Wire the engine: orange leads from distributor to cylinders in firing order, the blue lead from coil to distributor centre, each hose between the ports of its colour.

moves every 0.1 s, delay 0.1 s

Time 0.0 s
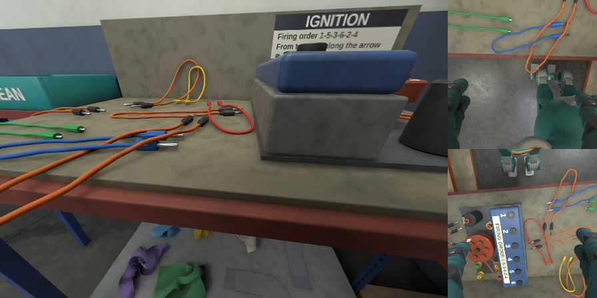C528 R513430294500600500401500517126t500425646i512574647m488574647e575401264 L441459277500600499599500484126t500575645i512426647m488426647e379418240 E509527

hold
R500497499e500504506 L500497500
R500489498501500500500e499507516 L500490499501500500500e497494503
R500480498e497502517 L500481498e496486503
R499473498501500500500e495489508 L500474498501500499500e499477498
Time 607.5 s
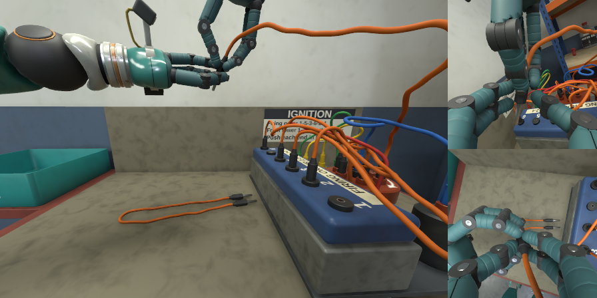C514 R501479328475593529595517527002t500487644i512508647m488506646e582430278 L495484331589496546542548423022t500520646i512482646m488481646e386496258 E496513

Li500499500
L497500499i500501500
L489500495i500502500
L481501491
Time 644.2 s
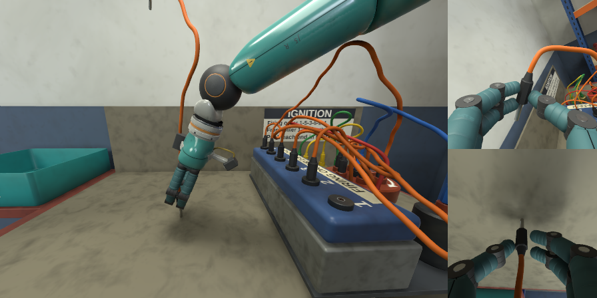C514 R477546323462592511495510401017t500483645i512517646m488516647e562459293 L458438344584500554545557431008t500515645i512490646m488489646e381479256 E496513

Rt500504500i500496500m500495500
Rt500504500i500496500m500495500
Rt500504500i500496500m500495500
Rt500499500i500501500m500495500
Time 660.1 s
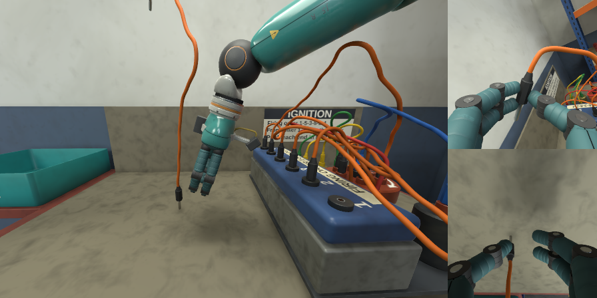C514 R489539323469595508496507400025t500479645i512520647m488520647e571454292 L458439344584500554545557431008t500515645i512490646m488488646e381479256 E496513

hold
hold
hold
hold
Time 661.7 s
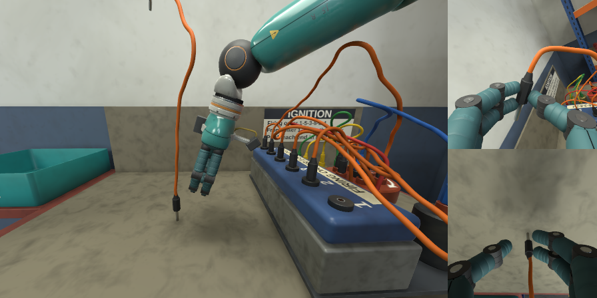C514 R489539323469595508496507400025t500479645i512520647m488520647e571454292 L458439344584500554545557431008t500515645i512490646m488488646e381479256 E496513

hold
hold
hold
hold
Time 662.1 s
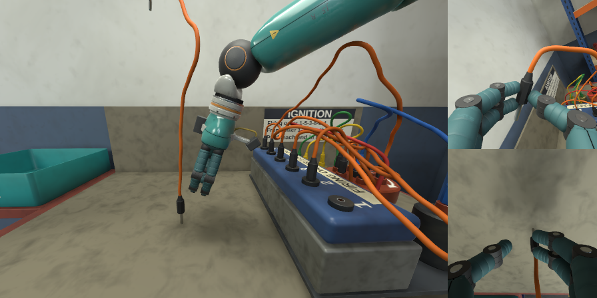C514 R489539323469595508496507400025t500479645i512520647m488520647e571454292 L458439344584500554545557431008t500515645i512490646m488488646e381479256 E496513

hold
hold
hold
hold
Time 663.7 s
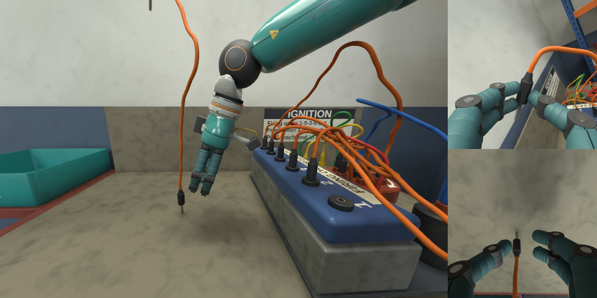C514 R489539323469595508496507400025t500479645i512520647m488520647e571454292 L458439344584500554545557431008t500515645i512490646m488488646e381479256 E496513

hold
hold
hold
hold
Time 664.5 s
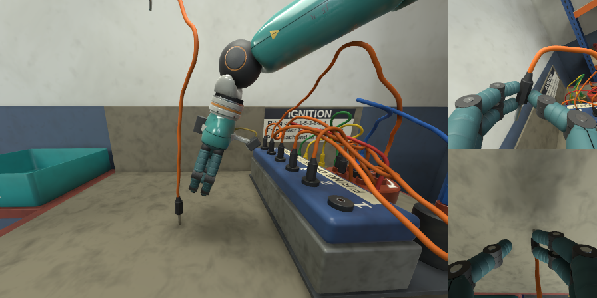C514 R489539323469595508496507400025t500479645i512520647m488520647e571454292 L458439344584500554545557431008t500515645i512490646m488488646e381479256 E496513

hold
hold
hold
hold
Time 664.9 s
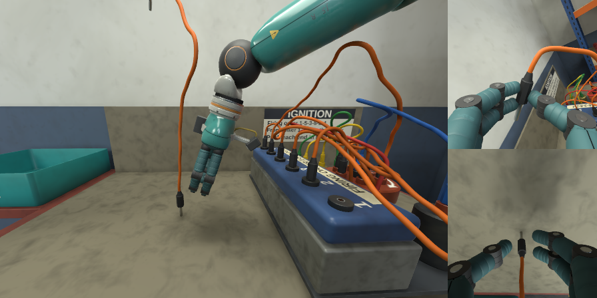C514 R489539323469595508496507400025t500479645i512520647m488520647e571454292 L458439344584500554545557431008t500515645i512490646m488488646e381479256 E496513

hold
Lt500487494i500511495
hold
hold
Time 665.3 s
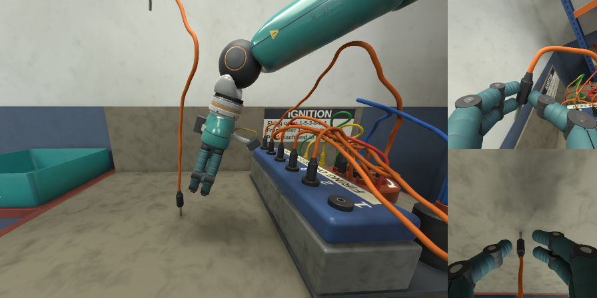C514 R489539323469595508496507400025t500479645i512520647m488520647e571454292 L458439344584500554545557431008t500515645i512490646m488488646e381479256 E496513

hold
hold
hold
hold
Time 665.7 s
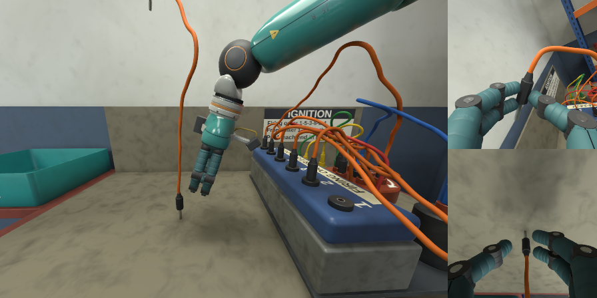C514 R489539323469595508496507400025t500479645i512520647m488520647e571454292 L458439344584500554545557431008t500515645i512490646m488489646e381479256 E496513

hold
hold
hold
R494505500500500501500
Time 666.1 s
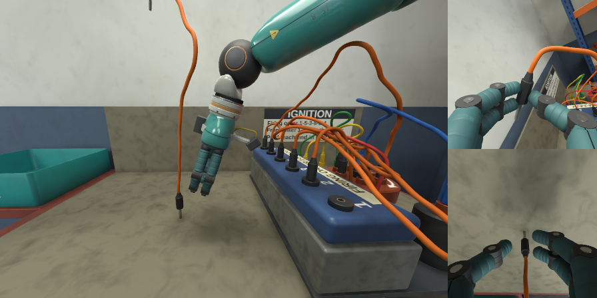C514 R489539323469595508496507400025t500479645i512520647m488520647e571454292 L458439344584500554545557431008t500515645i512490646m488489646e381479256 E496513

R487509500
R482513500
R480514500
R482513500
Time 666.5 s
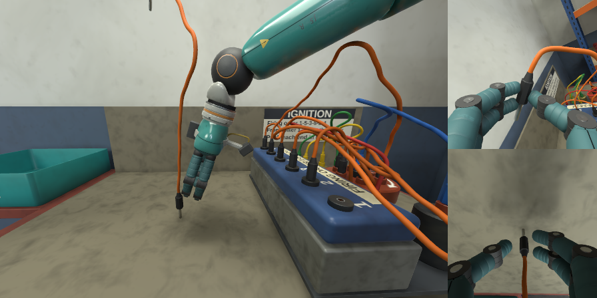C514 R485542323468594508496507400025t500479645i512520647m488520647e567457293 L458439344584500554545557431008t500515645i512490646m488489646e381479256 E496513

R485509501
R488507501
R490506501
hold
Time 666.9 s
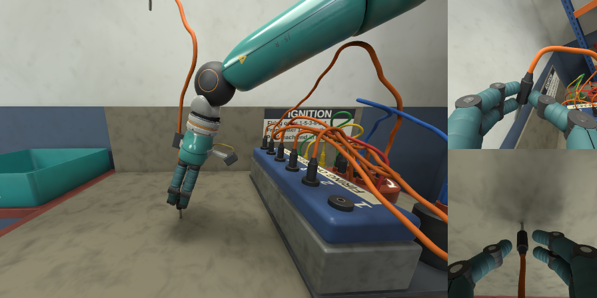C514 R478546324468594508496507400025t500479645i512520647m488520647e560461293 L458439344584500554545557431008t500515645i512490646m488489646e381479256 E496513

R498501500
hold
hold
hold
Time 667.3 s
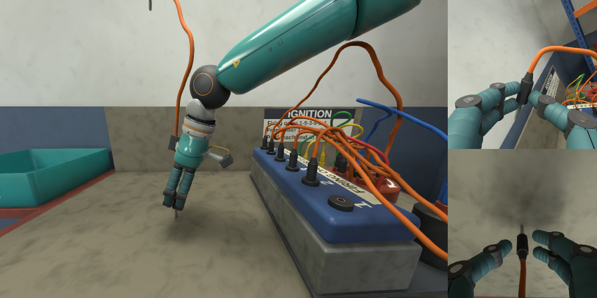C514 R476547324468594508496507400025t500479645i512520647m488520647e558461294 L458439344584500554545557431008t500515645i512490646m488489646e381479256 E496513

hold
hold
hold
hold
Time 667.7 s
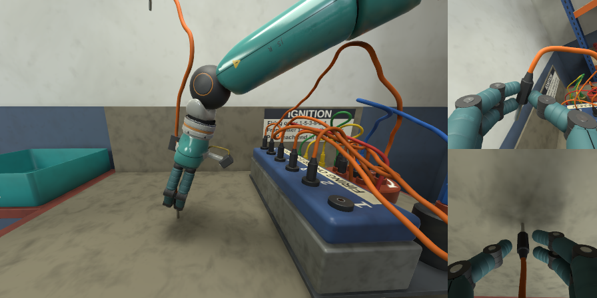C514 R476547324468594508496507400025t500479645i512520647m488520647e558461294 L458439344584500554545557431008t500515645i512490646m488489646e381479256 E496513

hold
hold
hold
hold
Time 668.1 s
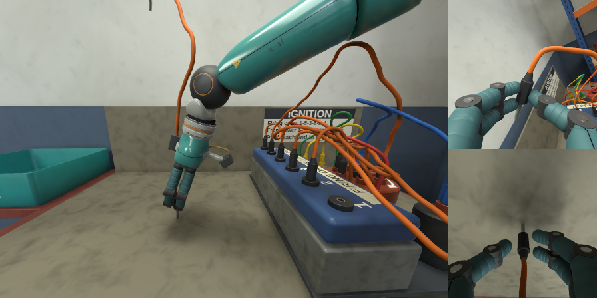C514 R476547324468594508496507400025t500479645i512520647m488520647e558461294 L458439344584500554545557431008t500515645i512490646m488489646e381479256 E496513

hold
hold
R501500500500500501500
R501500500500500503500
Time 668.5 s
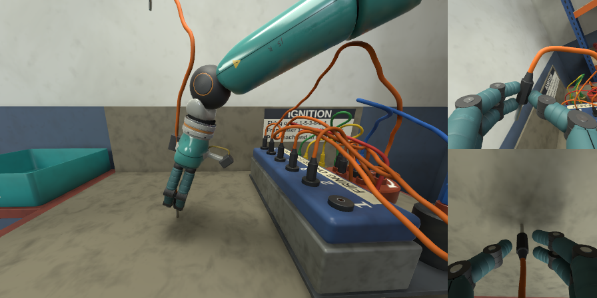C514 R476547324468594508496507400025t500479645i512520647m488520647e558461294 L458439344584500554545557431008t500515645i512490646m488489646e381479256 E496513

R500500501500500504500
R500500501500500503500
R500500500501500503500
R500500500501500503500
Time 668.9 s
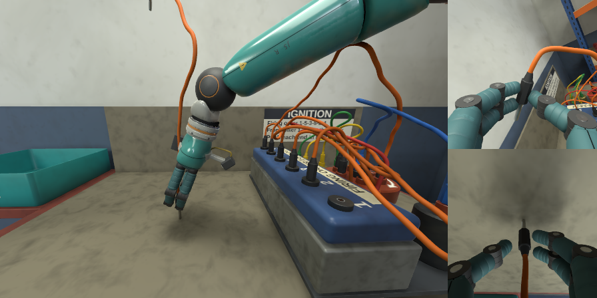C514 R477547324464593508495507400025t500479645i512520647m488520647e561462294 L458439344584500554545557431008t500515645i512490646m488489646e381479256 E496513

R500501500500500502500
hold
R500500500
hold
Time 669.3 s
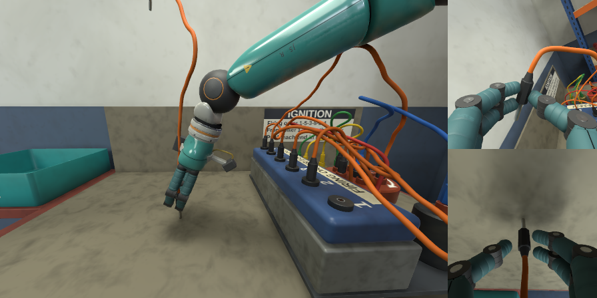C514 R476548324461592508495507400025t500479645i512520647m488520647e562463294 L458439344584500554545557431008t500515645i512490646m488489646e381479256 E496513

hold
hold
hold
hold
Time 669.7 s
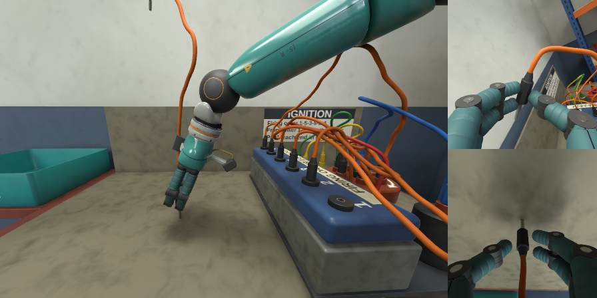C514 R476547324461592508495507400025t500479645i512520647m488520647e562463294 L458439344584500554545557431008t500515645i512490646m488489646e381479256 E496513

hold
hold
hold
hold
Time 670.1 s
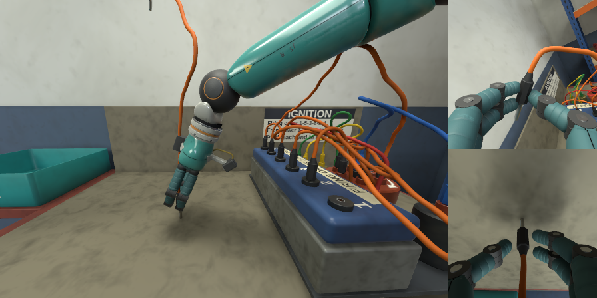C514 R476547324461592508495507400025t500479645i512520647m488520647e562463294 L458439344584500554545557431008t500515645i512490646m488489646e381479256 E496513

Rt500502500i500498500m500499500
R501500500t500505500i500495500m500495500
hold
Rt500505500i500495500m500495500
Rt500505500i500495500m500495500
Rt500505500i500495500m500495500
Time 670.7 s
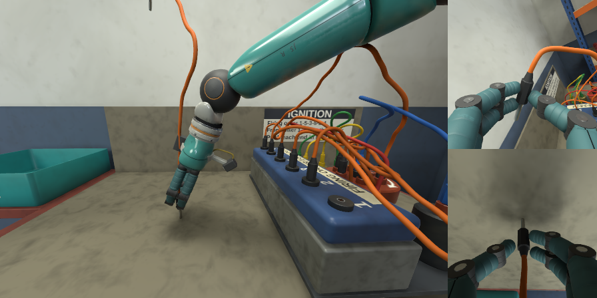C514 R477547324461592508495507400015t500483645i512516647m488516647e563463294 L458439344584500554545557431008t500515645i512490646m488489646e381479256 E496513

Rt500505500i500495500m500495500
Rt500501500i500499500m500495500
Rt500499500m500495500
Rm500495500
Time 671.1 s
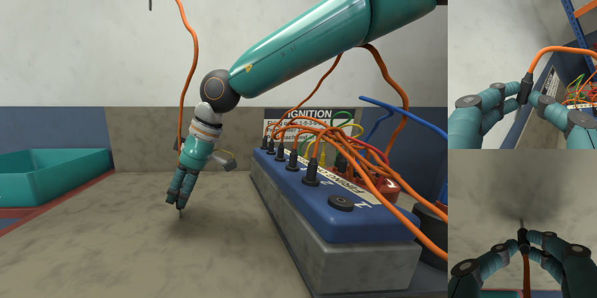C514 R477547324461592508495507400008t500487646i512513648m488511647e563463294 L458439344584500554545557431008t500515645i512490646m488489646e381479256 E496513

Rt500507498i500494498m500497499
Rt500518493i500487495m500491496
Rt500521490i500485494m500489494
Rm500488494
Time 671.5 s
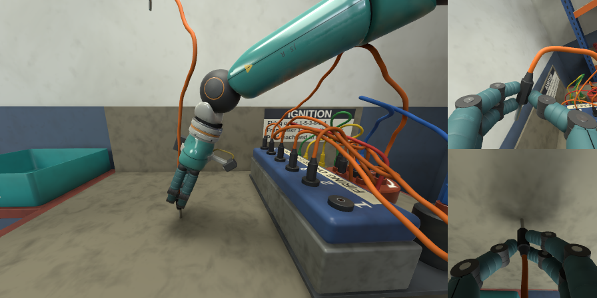C514 R477547324461592508495507400005t500488646i512512647m488509647e563463294 L458439344584500554545557431008t500515645i512490646m488489646e381479256 E496513

Rt500518491i500483493m500487493
Rm500487494
Rt500518491i500482492
hold
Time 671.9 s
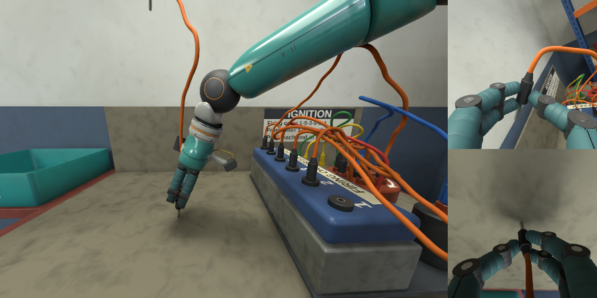C514 R477547324461592508495507400002t500490645i512512647m488507646e563463294 L458439344584500554545557431008t500515645i512490646m488489646e381479256 E496513

Rt500514493i500486494m500490496
Rt500505498i500495498m500497499
Rt500499500i500501500m500501500
Rt500498500i500502500m500502500
Rt500497500i500503500m500503500
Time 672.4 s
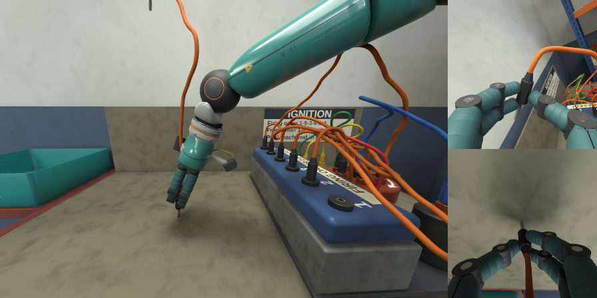C514 R477547324461592508495507400004t500489645i512513647m488508646e563463294 L458439344584500554545557431008t500515645i512490646m488489646e381479256 E496513

Rt500496500i500504500m500504500
Rt500495500i500504499m500508500
Rm500508500
Ri500501499m500505500
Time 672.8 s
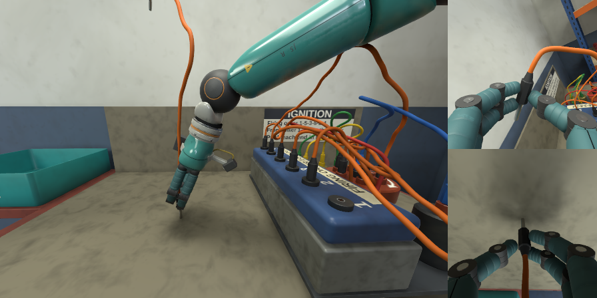C514 R477547324461592508495507400012t500485645i512517647m488512646e563463294 L458439344584500554545557431008t500515645i512490646m488489646e381479256 E496513

hold
Ri500499500
hold
hold
